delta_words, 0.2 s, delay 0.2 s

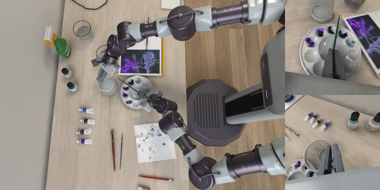R -233 960 261, -49 67 -56, -75 0 66, 7. L -37 1025 214, -57 71 42, 60 0 80, 4. Camera 1042, -2 98 20, 100 2 0

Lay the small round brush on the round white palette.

R down 2 tipaway 0 close 7 L down 5 tipaway 0 open 12
